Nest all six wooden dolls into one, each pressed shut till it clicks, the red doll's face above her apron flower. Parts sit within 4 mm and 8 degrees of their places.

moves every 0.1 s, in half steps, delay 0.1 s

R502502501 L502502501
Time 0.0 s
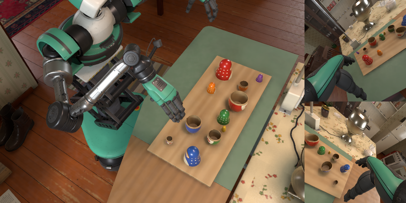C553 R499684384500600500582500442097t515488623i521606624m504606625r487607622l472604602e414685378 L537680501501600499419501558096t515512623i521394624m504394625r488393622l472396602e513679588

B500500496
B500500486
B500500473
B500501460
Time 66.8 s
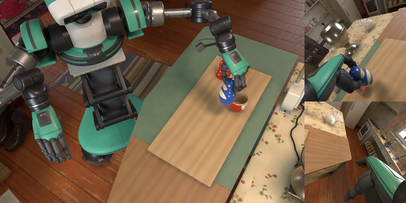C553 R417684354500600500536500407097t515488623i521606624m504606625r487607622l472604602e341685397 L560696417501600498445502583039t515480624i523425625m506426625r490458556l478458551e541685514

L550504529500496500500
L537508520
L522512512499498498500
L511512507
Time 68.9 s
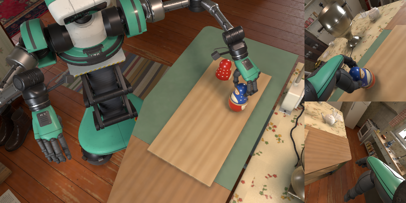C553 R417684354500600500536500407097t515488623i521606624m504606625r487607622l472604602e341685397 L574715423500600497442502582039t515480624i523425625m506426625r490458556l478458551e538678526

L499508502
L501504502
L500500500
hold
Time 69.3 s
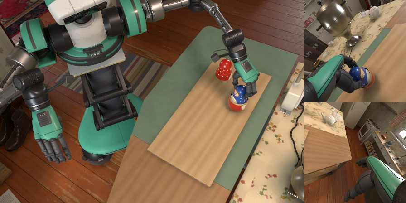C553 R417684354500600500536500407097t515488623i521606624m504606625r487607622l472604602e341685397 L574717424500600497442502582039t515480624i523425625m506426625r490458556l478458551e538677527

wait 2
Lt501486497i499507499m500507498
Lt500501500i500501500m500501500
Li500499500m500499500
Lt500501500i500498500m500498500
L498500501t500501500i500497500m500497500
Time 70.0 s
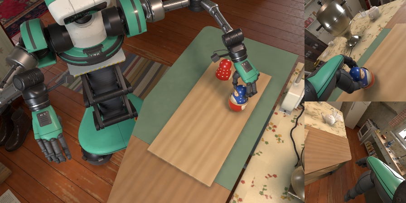C553 R417684354500600500536500407097t515488623i521606624m504606625r487607622l472604602e341685397 L574717423500600497442502582043t515482624i524424625m506425625r490458556l478458551e538678527

Lt500502500i500497500m500497500
Lt500505500i500496500m500496500r500500503l501502502
Lt500503500i500498500r500501504l500501503
Lm500499500r500502508l501502506
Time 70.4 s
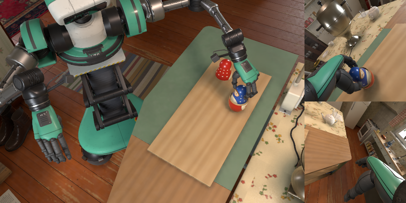C553 R417684354500600500536500407097t515488623i521606624m504606625r487607622l472604602e341685397 L573717423500600497442502582050t515485624i523420625m506421625r490458557l478459552e538678527

Li500501500l500500504
L501492502t501505500i500495500m500495500l500500502
L501478502t501509500i500492500m500491500r500500502l500500502
L501462502500498500500r500500502
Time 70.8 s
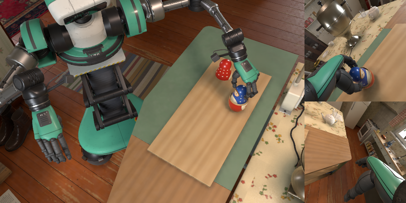C553 R417684354500600500536500407097t515488623i521606624m504606625r487607622l472604602e341685397 L574716424500600497442502582055t515488624i524418625m506418625r490460564l478460556e538678527

L498450507500496500500t500505500
L495450531500494500500l500500501
L492462563500490500500e475444556
L487480589502486499500e455424580
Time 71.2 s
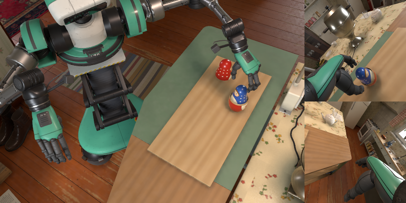C553 R417684354500600500536500407097t515488623i521606624m504606625r487607622l472604602e341685397 L573707428500600497439502579068t515495624i524412625m506412625r490460566l478460558e537675528

L486496605501484502500l501501501e439424589
L485510609501484502500
L487518608501484502500
L488524600502486501500
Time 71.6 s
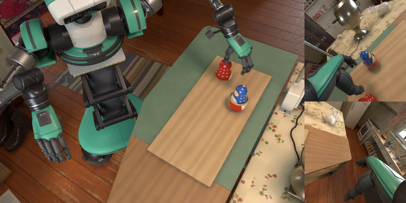C553 R417684355500600500536500407097t515488623i521606624m504606625r487607622l472604602e341685397 L570707450501600498430502572068t515495624i524412625m506412625r490460566l479461559e525660546

L488524585501488502500
L491522566501490502500
L492522550502492501500
L496520535502494501500
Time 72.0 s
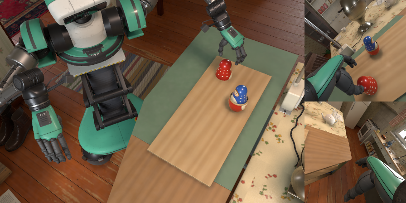C553 R417684355500600500536500407097t515488623i521606624m504606625r487607622l472604602e341685397 L568712467500600498424502566068t515495624i524412625m506412625r490460566l479461559e512653558

L498516520
L498512509
L499508504
hold
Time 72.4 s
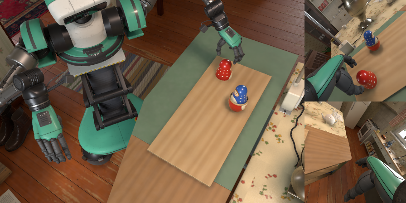C553 R417684354500600500536500407097t515488623i521606624m504606625r487607622l472604602e341685397 L567716471500600498423501564068t515495624i524412625m506412625r490460566l479461559e508652560

L500500500
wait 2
L500508500
L500520500
L500532500
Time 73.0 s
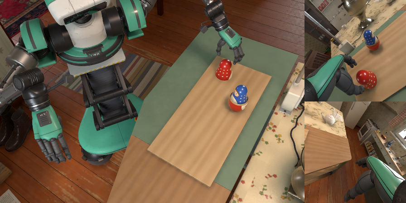C553 R417684354500600500536500407097t515488623i521606624m504606625r487607622l472604602e341685397 L567717471500600498423501564068t515495624i524412625m506412625r490460566l479461559e508652560

L500538500
L500538500
L500536500
L500528500
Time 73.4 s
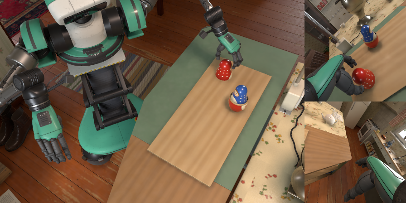C553 R417684354500600500536500407097t515488623i521606624m504606625r487607622l472604602e341685397 L567724470499600499423501564068t515495624i524412625m506412625r490460566l479461559e510653559

L498518501t500496500i500503500m500503500
L498512501t500494500i500505500m500505500
L500506500
L500502500t500495500m500502500
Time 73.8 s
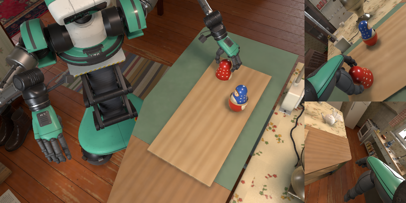C553 R417684354500600500536500407097t515488623i521606624m504606625r487607622l472604602e341685397 L567729470500600498423501564063t515492624i523415625m506414625r490460566l479461559e511653558

Lt500487499i500506500m500506499r500499498l500500498
Lt499500500i500501500m500501500r500499500l500500501
Lt500502500i500502500m500502500l500500501
Lt500496500i500503500m500502500r500500501l500500501
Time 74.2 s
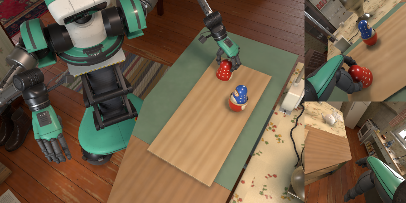C553 R417684354500600500536500407097t515488623i521606624m504606625r487607622l472604602e341685397 L567729470500600498423501564051t515485624i524419625m506418625r490459565l479461559e512653558

Lt501483498i499508499m500507499r500500498l500499498
Lt502472495i499513499m500512498r500500497l501500497
Lt502472494i499515498m500513497l501500497
Lt502472494i499516498m500515497r500500497l501500497
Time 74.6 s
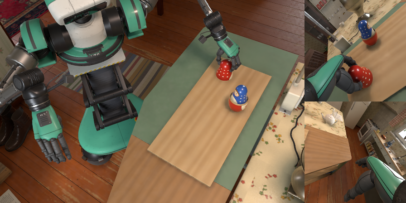C553 R417684354500600500536500407097t515488623i521606624m504606625r487607622l472604602e341685397 L567729470500600498423501564049t515484624i524420625m506420625r490459564l479461558e512653558

Lt502472493r500500497
Ll500500498
Lt503471493r500500497l500500498
L500498500
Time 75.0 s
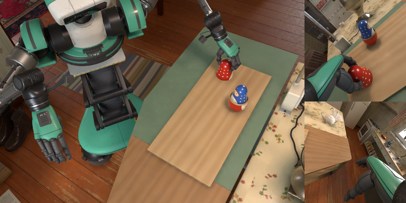C553 R417684354500600500536500407097t515488623i521606624m504606625r487607622l472604602e341685397 L567729470500600498423501564048t515484624i524421625m506421625r490460561l479461555e512653558

L500488500r500499497l500499498
L500474500
L499458496500504500500
L501446489500506500500r499499498l500499499
